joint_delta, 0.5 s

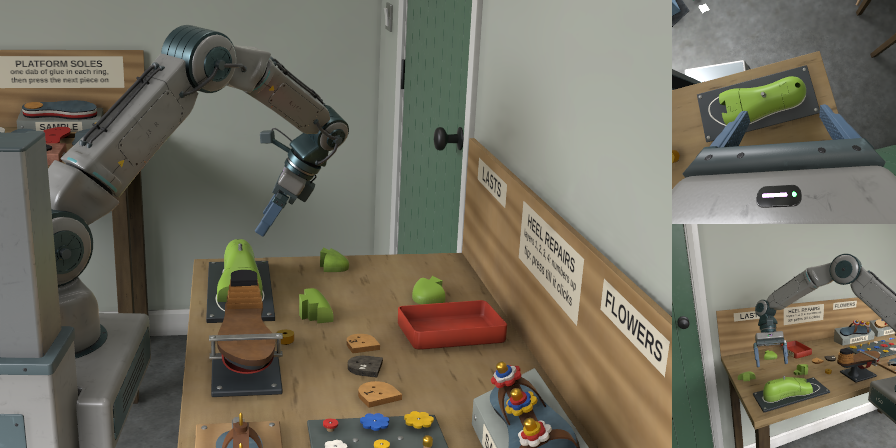R joints 47 44 5 80 22 77 42, 505 -302 129, 5 52 -85, 100 -7 1, 102. Torso joints 485. Base. Camera -1253 -422 709, 95 -1 -32, -1 -100 2

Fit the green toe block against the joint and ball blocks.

R445583522320277609190500 B500500500
